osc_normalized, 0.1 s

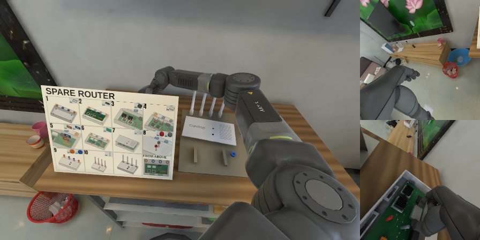R 651 -315 37, 0 0 -100, 90 44 0, 17, tips 15 24 124, 16 68 125, 6 45 62, -10 42 56, -21 41 51. L 298 418 326, 0 0 -100, -98 -17 0, 96, tips 15 12 123, 21 -106 124, 4 -106 125, -13 -107 122, -28 -104 102. Base. Head -39 40. Camera 111 -53 533, 52 -48 -70, -63 -77 7

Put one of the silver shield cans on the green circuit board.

[-0.002, 0.000, -0.013, 0.000, 0.000, 0.000, 0.96, 0.006, 0.008, 0.001, 0.000, 0.000, 0.000, 0.000, 0.000, 0.000, 0.000, 0.000, 0.000, 0.000, 0.000, 0.000, 0.000, 0.000, 0.000, 0.000, 0.000, 0.000, -1.00, 0.000, 0.000, 0.000, 0.000, 0.000, 0.000, 0.000, 0.000, 0.000, 0.000, 0.000, 0.000, 0.000, 0.000, 0.000, 0.000, 0.000, 0.000, 0.000, 0.000]
